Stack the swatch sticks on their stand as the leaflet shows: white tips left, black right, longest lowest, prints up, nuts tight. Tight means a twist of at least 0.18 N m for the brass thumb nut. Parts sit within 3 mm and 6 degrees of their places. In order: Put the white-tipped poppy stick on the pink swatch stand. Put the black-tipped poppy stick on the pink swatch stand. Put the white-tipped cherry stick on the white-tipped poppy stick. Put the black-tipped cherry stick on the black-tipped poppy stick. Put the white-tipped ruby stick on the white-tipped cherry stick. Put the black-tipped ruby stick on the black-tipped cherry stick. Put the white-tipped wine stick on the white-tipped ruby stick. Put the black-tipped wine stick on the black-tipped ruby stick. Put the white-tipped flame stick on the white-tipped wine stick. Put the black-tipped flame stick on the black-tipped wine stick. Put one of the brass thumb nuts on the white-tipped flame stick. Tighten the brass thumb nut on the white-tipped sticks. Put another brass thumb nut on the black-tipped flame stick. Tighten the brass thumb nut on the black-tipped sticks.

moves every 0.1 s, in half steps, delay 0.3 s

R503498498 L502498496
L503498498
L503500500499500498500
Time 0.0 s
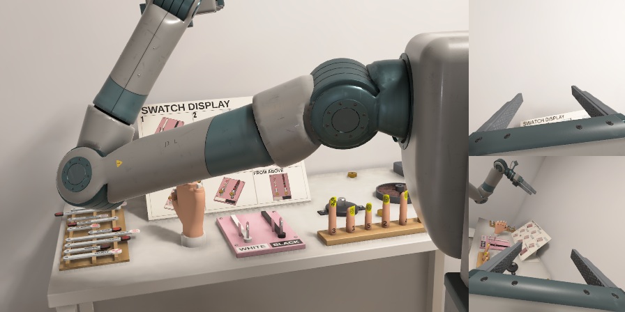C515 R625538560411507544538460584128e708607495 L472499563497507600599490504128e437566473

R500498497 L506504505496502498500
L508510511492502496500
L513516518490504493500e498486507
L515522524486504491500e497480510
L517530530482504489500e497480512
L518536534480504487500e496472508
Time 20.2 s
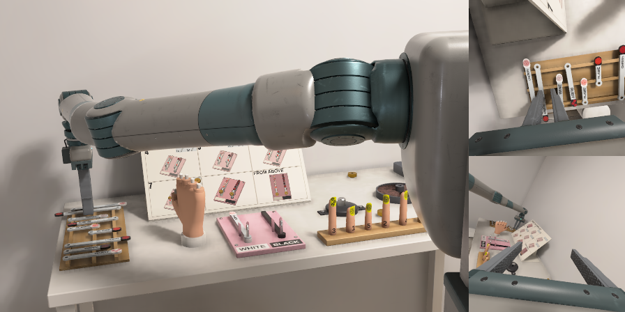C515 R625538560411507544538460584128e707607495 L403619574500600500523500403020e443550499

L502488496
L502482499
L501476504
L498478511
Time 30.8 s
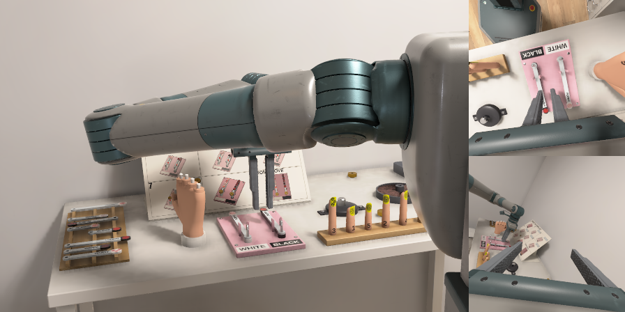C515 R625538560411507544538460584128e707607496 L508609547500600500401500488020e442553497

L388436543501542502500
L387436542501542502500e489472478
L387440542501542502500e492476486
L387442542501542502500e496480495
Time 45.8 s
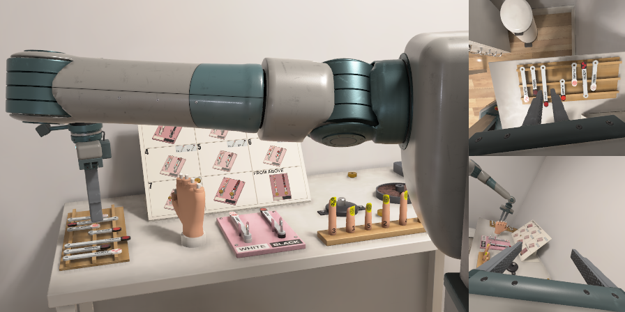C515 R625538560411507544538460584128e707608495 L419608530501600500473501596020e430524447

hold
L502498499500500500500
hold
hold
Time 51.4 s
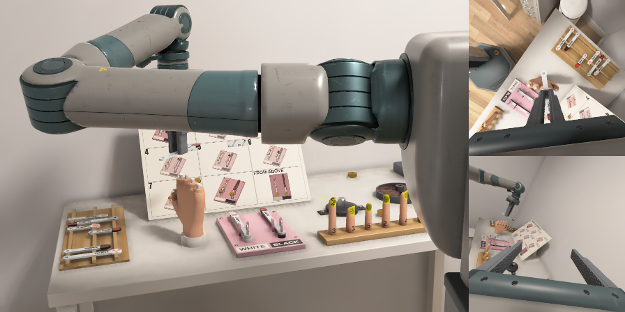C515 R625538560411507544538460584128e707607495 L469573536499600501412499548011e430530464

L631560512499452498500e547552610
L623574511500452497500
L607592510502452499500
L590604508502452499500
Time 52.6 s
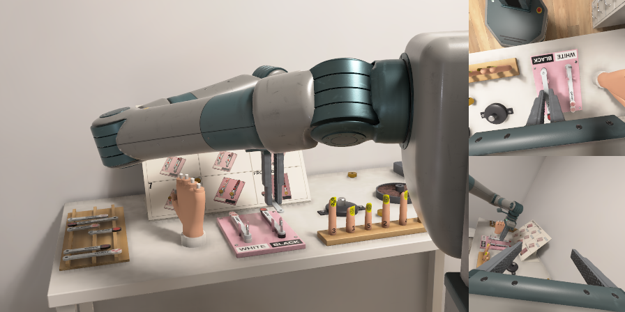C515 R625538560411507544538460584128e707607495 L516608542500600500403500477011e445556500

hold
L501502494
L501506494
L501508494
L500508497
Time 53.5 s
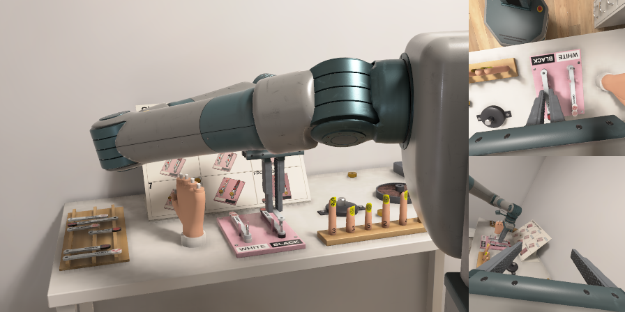C515 R625538560411507544538460584128e707607495 L516611542500600500403500477011e444557499

L502528499
L502528499
L502522499
L502518499
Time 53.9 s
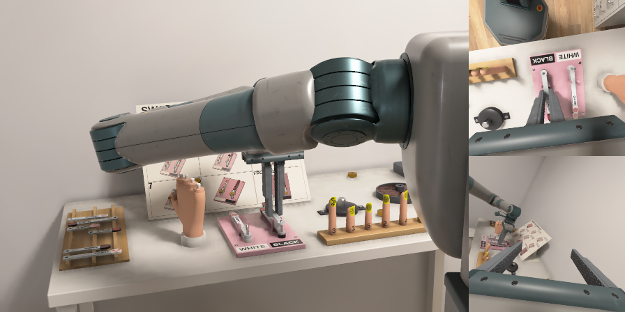C515 R625538560411507544538460584128e707607495 L516613541499600500403500477011e444557499

hold
hold
hold
hold
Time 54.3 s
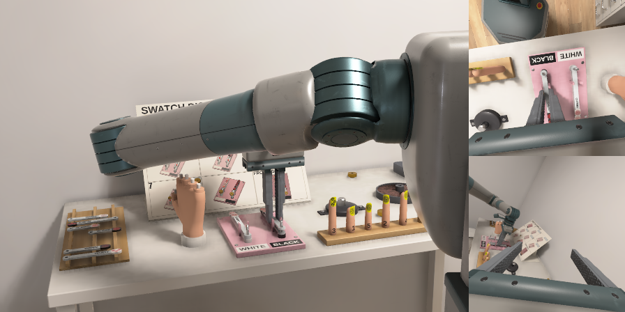C515 R625538560411507544538460584128e707607495 L516617542499600501403500477011e444559498

L500502497497500500510
L500502497497500500509
hold
L500498497500500500500
L500492497
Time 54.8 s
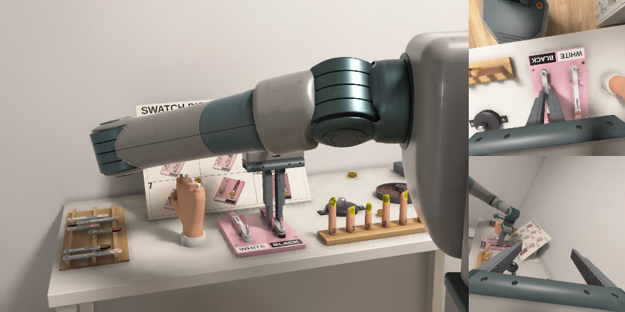C515 R625538560411507544538460584128e707607495 L516617542499600501403500477018e444559498

L500474497500502500500
L499450498500506500500
L492420496500518500500
L482396493500530500500
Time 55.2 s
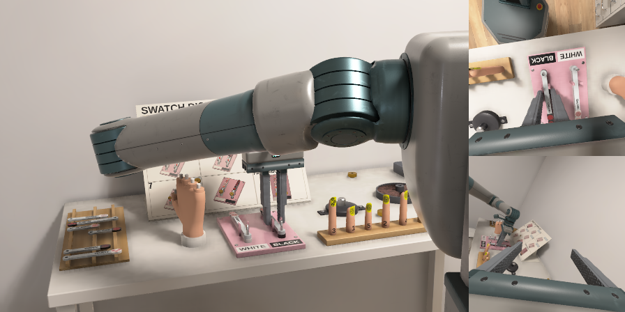C515 R625538560411507544538460584128e707607495 L516618542500600500403500477020e444559498

L463384487500540500500
L445382483500544500500
L425392476500544500500
L411404471500544500500
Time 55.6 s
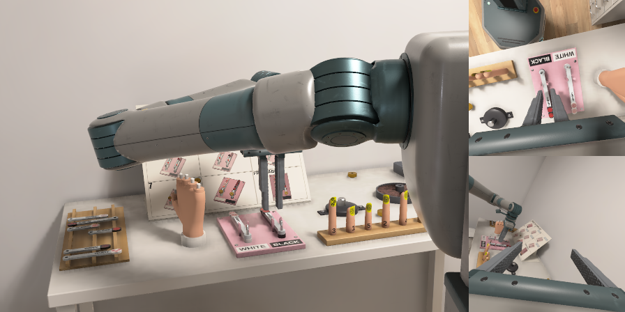C515 R625538560411507544538460584128e707607495 L515606541500600500401500486020e443555498

L398418466500546500500
L389430465500546500500
L381446464498546501500
L377458462500546503500
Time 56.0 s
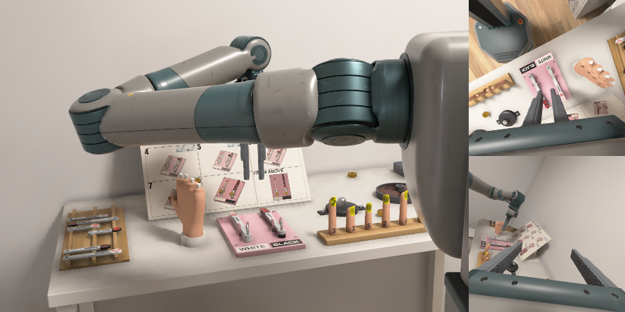C515 R625538560410507544538460584128e707607495 L504588538500600501401500511020e438544489

L374472461500546503500
L373482460501546502500e486438374
L371494461501546502500
L371504461501544502500
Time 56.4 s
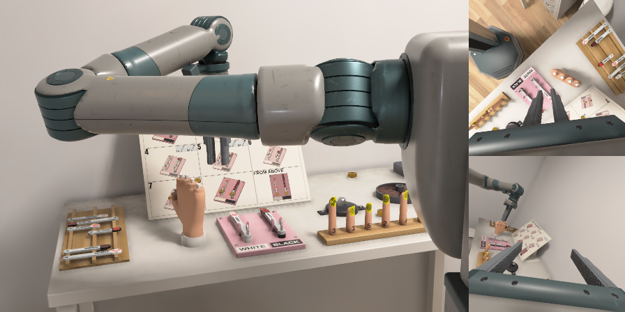C515 R625538560410507544538460584128e707607495 L484578532501600500407501537020e431533469

L371516461501546502500
L373526460501546502500
L374536461501546502500
L380548462500546503500
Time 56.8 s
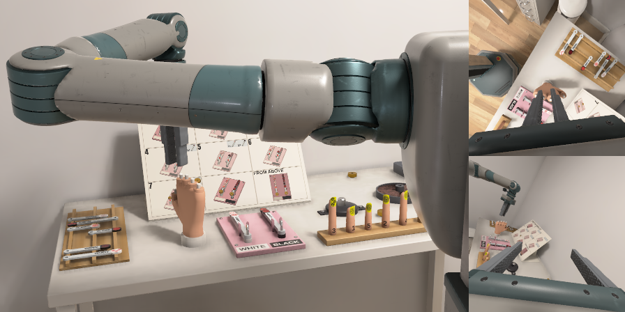C515 R625538560411507544538460584128e707607495 L463577525501600500420501560020e430522448

L387562465500546503500e506494458
L396574467500546503500
L410590472501546502500
L425600476501544502500
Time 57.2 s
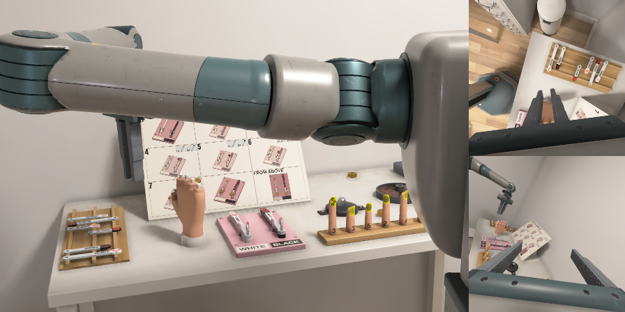C515 R625538560411507544538460584128e707607495 L442583519501600500439501579020e431517434

L447600482501540502500
L466590488502534503500
L485570494501524502500
L495550496
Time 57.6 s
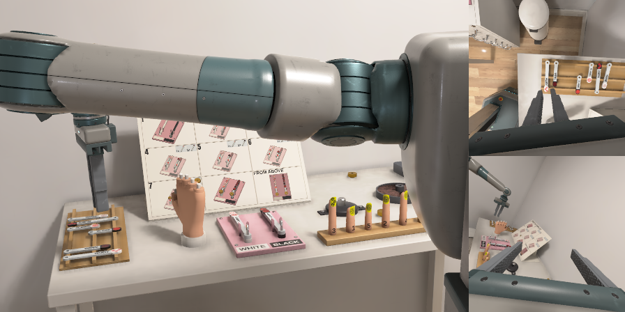C515 R625538560411507544538460584128e707608496 L426598514502600499462501592020e432517431

L500526497
hold
L500500497501500502500
L500498497
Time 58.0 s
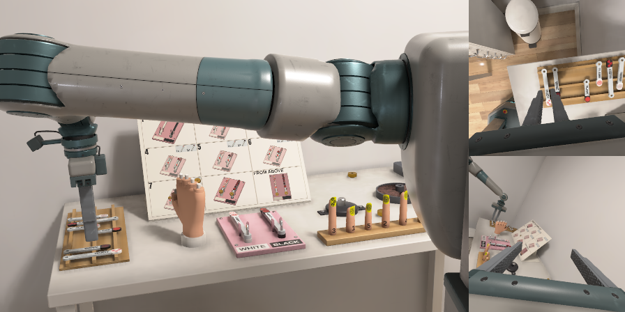C515 R625538560411507544538460584128e707608495 L421611513501600500477501597020e432518432

hold
hold
L502510499
L500522497
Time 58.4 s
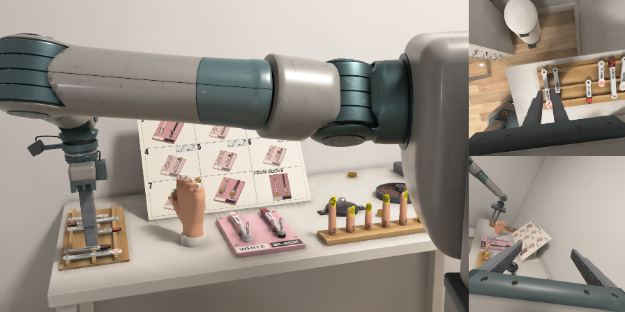C515 R625538560411507544538460584128e707608495 L421613512501600500477500597020e432518432

L500528497
L500528497
L502522499
L502516499
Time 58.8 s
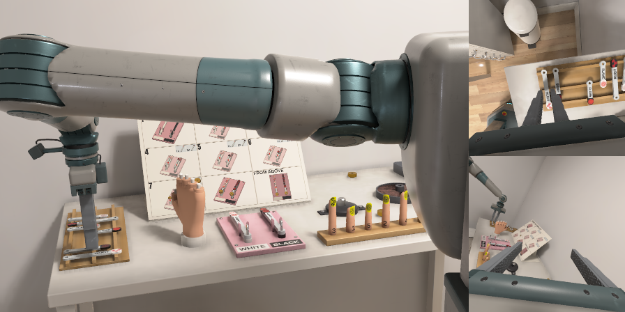C515 R625538560411507544538460584128e707608495 L421615512501600500477500597020e431519433

L502510499
hold
hold
hold
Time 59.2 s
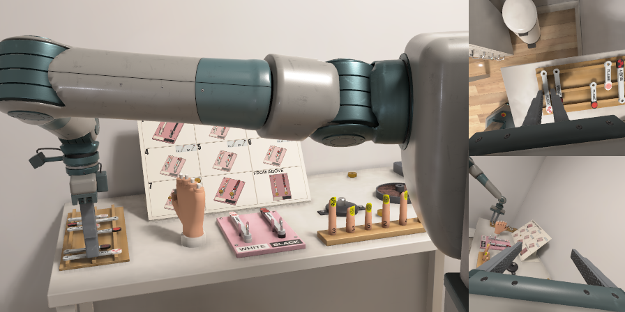C515 R625538560411507544538460584128e707608495 L421619512501600500477500597020e431519434

L502498499500500500480
hold
hold
hold
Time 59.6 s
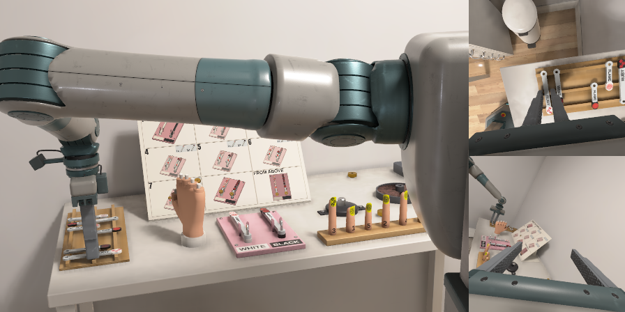C515 R625538560411507544538460584128e707608495 L421620512501600500477500597015e431519434

L502494499
L502486499
L502474499e500504493
L502460496
L502456496
L502458496
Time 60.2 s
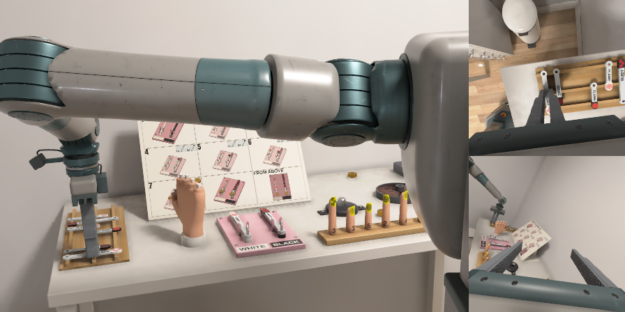C515 R625538560411507544538460584128e707608495 L421619513501600500477500597011e431519434

L502470499
L502482499
hold
hold
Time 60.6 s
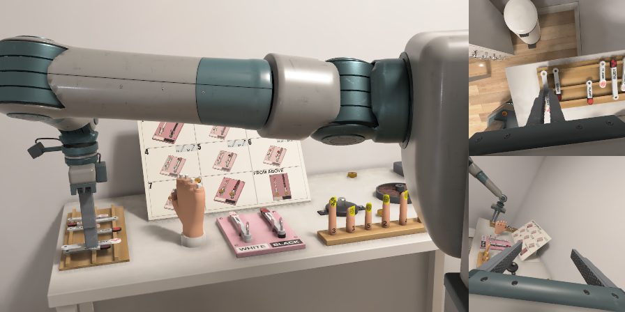C515 R625538560411507544538460584128e707607495 L421613512501600500477500597011e431519432

hold
L502476499500492500500
L504452499500484500500
L514422502500472500500
L525402504500462500500
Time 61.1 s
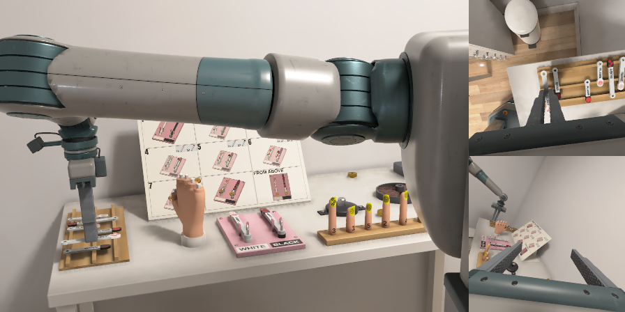C515 R625538560411507544538460584128e707607495 L421611512501600500477500597011e431519432

L542390509500456500500
L554388512500454500500e501496504
L570396518500452500500
L584406522500452500500
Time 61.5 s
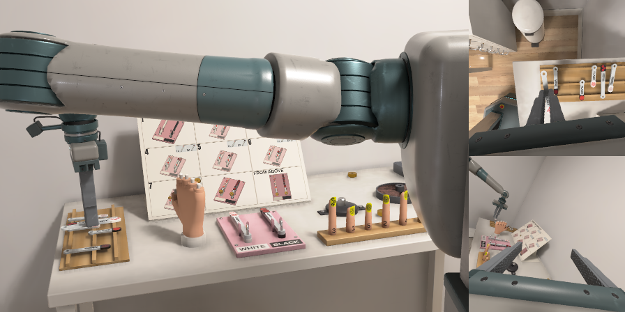C515 R625538560411507544538460584128e707607495 L422601513500600500464500593011e432517430

L596422526499452498500
L606436529499452498500
L614452530500452497500
L620466531500452497500
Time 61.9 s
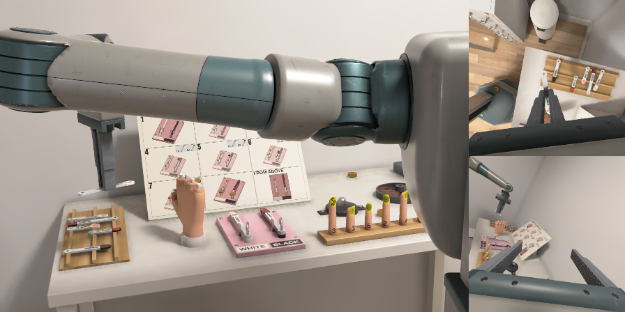C515 R625538560411507544538460584128e707608495 L433583516500600501440499580011e432516431

L621482532499452498500
L624496533499452498500
L622512534500452500500
L621524532502452499500
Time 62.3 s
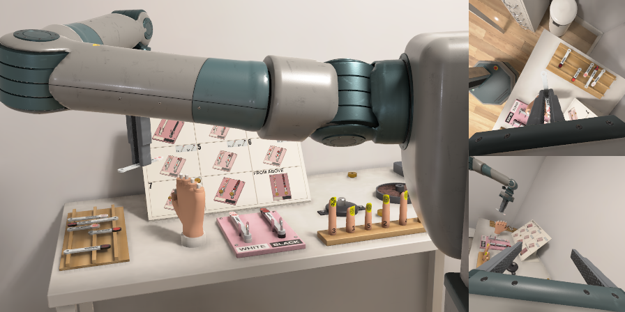C515 R625538560411507544538460584128e707608496 L453574523500600501418500557011e430519443

L617538530502452499500
L611550529500452497500
L605566527500452497500
L593580525502452499500
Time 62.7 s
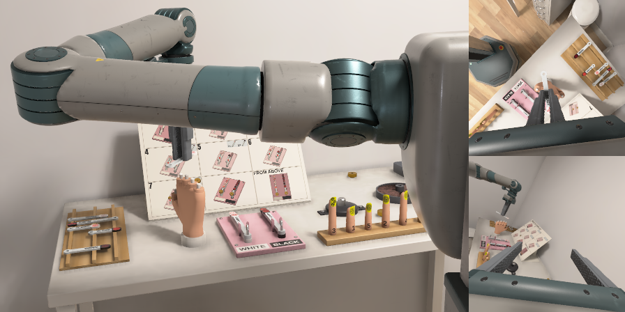C515 R625538560411507544538460584128e707607496 L471575528499600500407499536011e430525456

L580594520500452500500e517554570
L564602515500452500500e518548554
L546598511502456499500
L528588504502464499500
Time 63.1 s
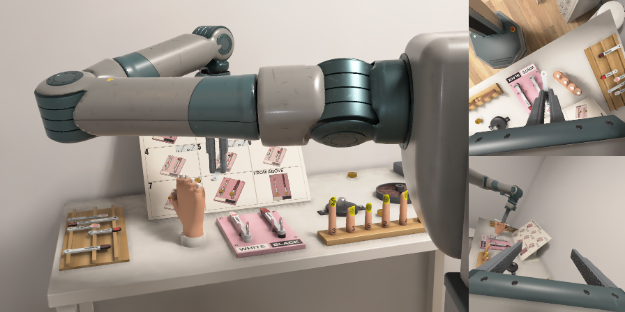C515 R625538560411507544538460584128e707607496 L488586534500600501400500509011e432536473

L516568501502476499500
L509548498
L503528498
hold
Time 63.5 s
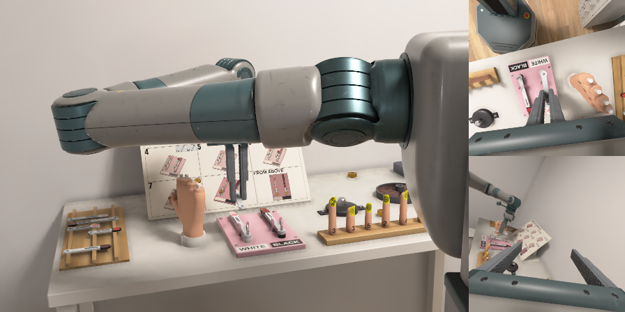C515 R625538560411507544538460584128e707607495 L497603536499600500401500483011e434543480

hold
hold
hold
L503500500
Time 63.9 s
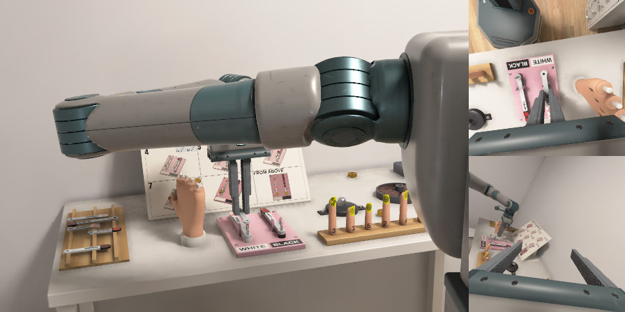C515 R625538560411507544538460584128e707607495 L498609536500600500403500478011e434545480

L504502502
L504502502
L503504500
L502504499
L502506499
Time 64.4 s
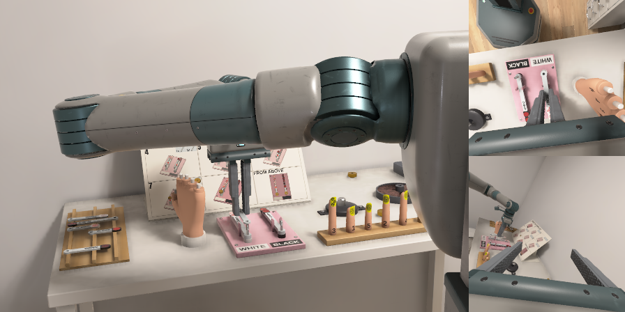C515 R625538560411507544538460584128e707607495 L498610537500600501403500478011e434545480

L502512499
L502518499
L502522499
L500522497
